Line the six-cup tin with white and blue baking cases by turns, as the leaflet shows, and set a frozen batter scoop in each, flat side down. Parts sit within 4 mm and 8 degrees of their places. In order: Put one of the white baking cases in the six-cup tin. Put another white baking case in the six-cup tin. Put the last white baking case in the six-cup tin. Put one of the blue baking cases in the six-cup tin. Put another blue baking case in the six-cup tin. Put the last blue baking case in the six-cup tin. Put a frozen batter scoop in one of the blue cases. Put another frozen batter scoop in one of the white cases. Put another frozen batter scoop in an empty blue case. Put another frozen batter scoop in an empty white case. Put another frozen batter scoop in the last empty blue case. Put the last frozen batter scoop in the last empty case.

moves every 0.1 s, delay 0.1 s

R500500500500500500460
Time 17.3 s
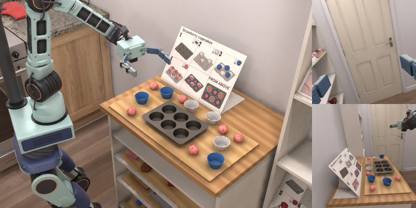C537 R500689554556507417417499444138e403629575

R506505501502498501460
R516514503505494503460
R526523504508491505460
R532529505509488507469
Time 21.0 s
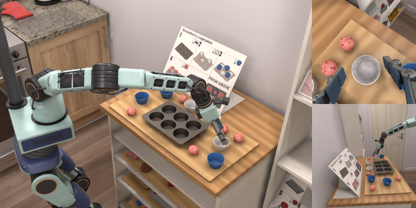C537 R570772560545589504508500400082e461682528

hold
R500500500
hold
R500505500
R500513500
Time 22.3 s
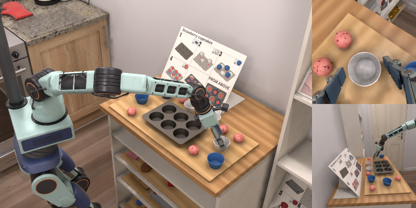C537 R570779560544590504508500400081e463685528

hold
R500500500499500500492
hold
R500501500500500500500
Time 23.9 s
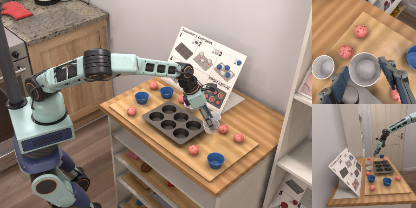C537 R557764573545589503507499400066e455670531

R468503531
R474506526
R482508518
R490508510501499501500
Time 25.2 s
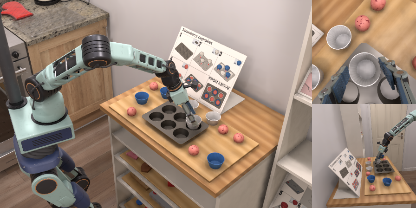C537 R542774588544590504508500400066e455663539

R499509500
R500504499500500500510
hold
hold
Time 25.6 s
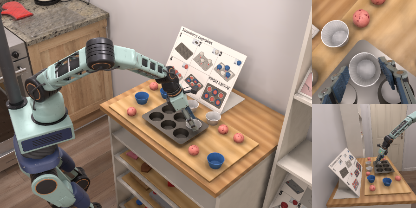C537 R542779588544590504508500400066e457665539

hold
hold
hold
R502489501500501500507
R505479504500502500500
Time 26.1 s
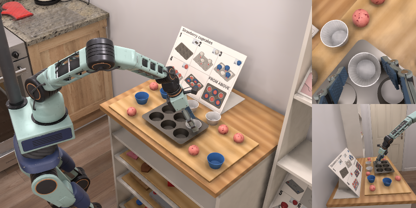C537 R542779587544590504508500400076e457665539

R517479511500504500500
R530487518500506501500
R536495524499506502500e526522521
R536499524499506501500
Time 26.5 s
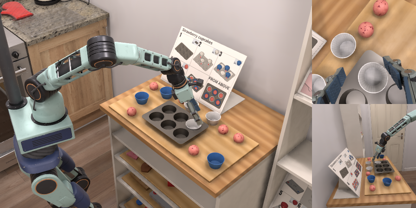C537 R550771592544590501502500400083e459666543

R532502520500506500500
R525504515500505500500
R517506510500503500500
R509507506500502499500
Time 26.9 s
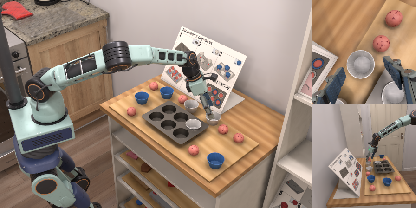C537 R564772601541591497494499400083e470676554

R504504502
hold
hold
hold
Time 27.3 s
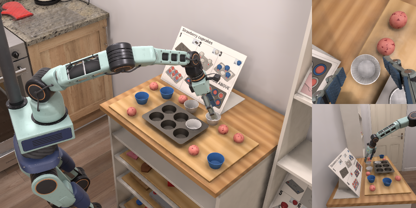C537 R566773602542591496492500400083e471679556

R500508500
R500515500
R500516500
R500510500
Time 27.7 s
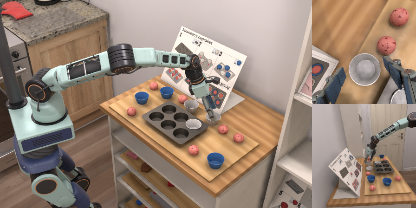C537 R566778602542591496492499400083e472680556

R500505500
hold
hold
R500499500500500500480
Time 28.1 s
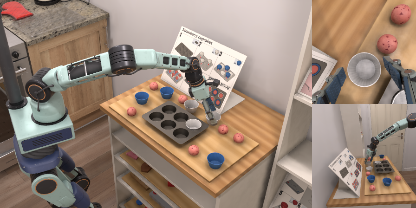C537 R566780602542591496492499400083e473681557

hold
hold
hold
hold
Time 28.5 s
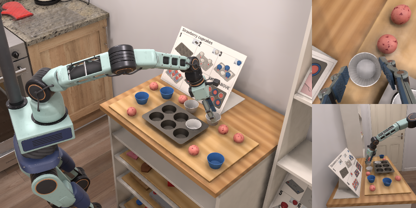C537 R566780602542591496492499400066e473681557

hold
R500487500500500500496
R498472501e493489494
R487464504501498500500
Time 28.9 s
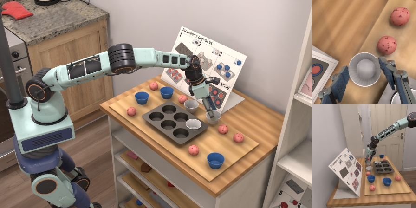C537 R566776602542591496492500400065e472680557

R475467507500496500500
R462478511500495501500
R453493514500496501500
R450500514500496501500
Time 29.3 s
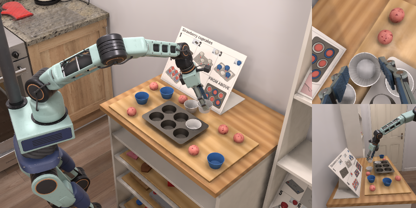C537 R553764606542591499498500400065e465669553

R448501515500495501500e480476498
R448501515500495501500e480479499
R451502514500496501500
R456504513500496501500
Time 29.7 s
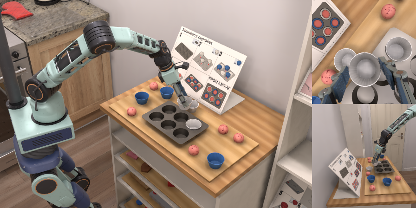C537 R531764613543590502505500400065e455657553

R464507510500497502500
R476509507500497502500
R487509505
R494506502
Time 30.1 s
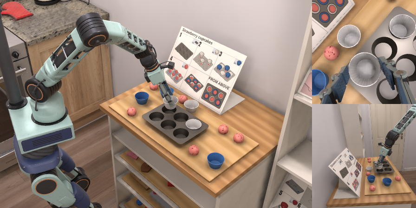C537 R517767616542591504509500400065e450651555

hold
R500500500
hold
R500502500
R500514500
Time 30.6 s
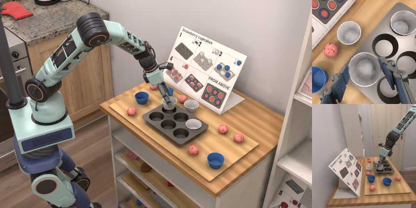C537 R516768617541591504509500400065e450651556

R500525500e515512503
R500524501
R500517500
R500509500
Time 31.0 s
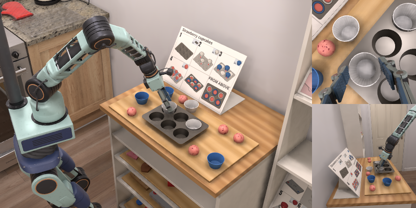C537 R517776617541591504509500400065e455655557

R500504500500500500510
hold
hold
hold
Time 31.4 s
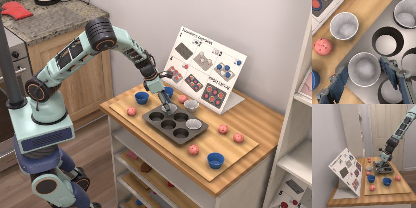C537 R517779617541591504509500400075e456656557

hold
hold
R501489501500501500507
R506479502501502500500
R519480506500504500500
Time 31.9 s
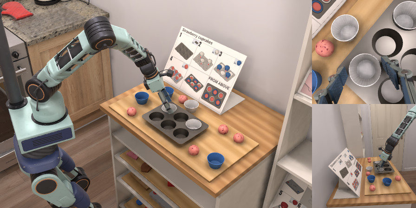C537 R517776617541591503508500400079e455655557

R534487511500506501500e514514506
R542495514500507501500e523522509
R542499513500507500500e524524513
R535502512500506500500
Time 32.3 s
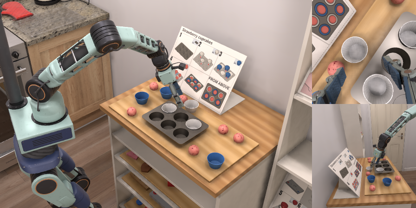C537 R532771622540592500499500400082e460660560

R529505510500505500500
R519506506500504499500
R510506503500503499500
R504504501
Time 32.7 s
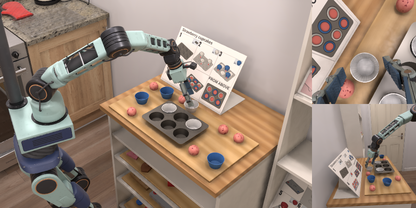C537 R543773625539592497492500400082e467668565

hold
R500500500
hold
R500501500
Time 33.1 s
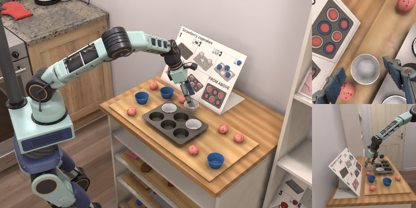C537 R543774625540592497491500400082e468669566

R500507500
R500514500
R500514500
R500510501
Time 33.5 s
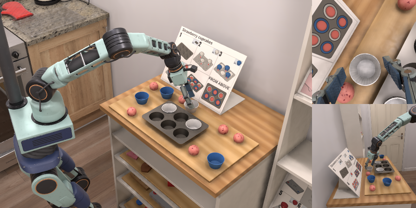C537 R543778625540592496491500400082e469670567

R500505501
hold
hold
R500500500500500500481
hold
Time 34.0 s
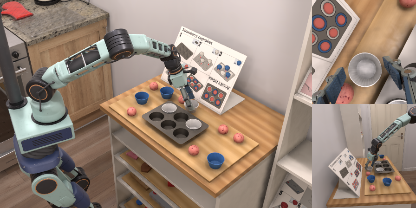C537 R543779625540592497491500400082e469672567

hold
hold
hold
R499500500500500500495
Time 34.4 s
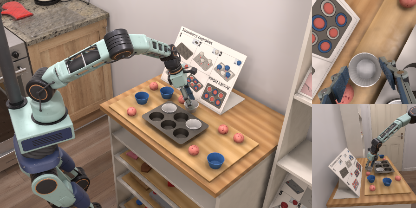C537 R543779626540592497491500400066e469672568

hold
R500500499
hold
hold
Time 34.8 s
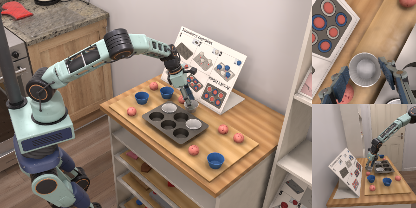C537 R543779625540592497492500400065e469672567

hold
R500488501
R499475499e493490493
R494466492500499500500
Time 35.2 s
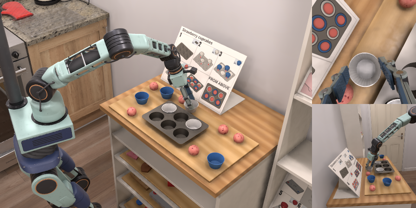C537 R543778625540592497491500400065e469671567

R488465483500498500500
R480476473500497500500
R473490465500497501500
R471499461500498501500e473480471
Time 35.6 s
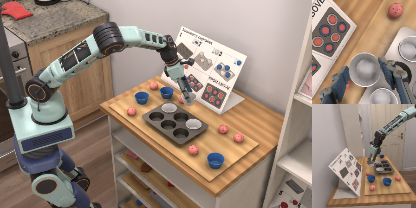C537 R538764619541591498494500400065e460661560

R470500461500498501500
R471502462500497501500
R472502463
R475504468500498501500
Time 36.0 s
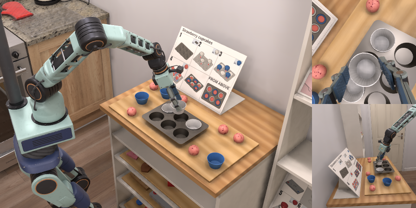C537 R525764602541591500498500400065e447651548

R480506474e482492487
R487508482499499500500e491497491
R493508490499499500500e497500496
R497505497e500501499
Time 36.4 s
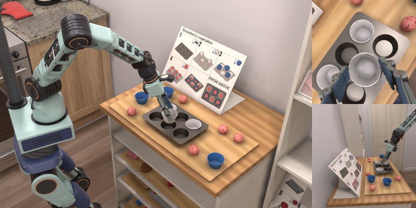C537 R516766590540591501501500400065e438647543

R499502499
hold
hold
R501515500
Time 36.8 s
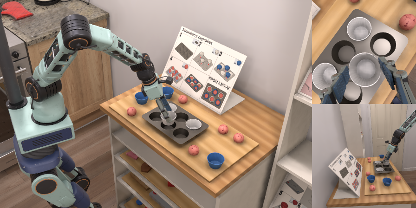C537 R515768589540592500501500400065e438647542

R501529500
R500527501
R499516501
R499508500500500500500
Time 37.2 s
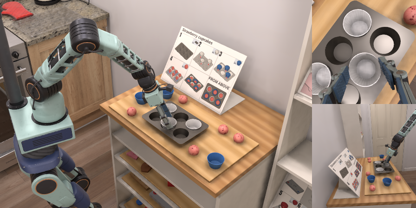C537 R515777589540592500501500400065e444651544

R500504500500500500511
hold
hold
hold
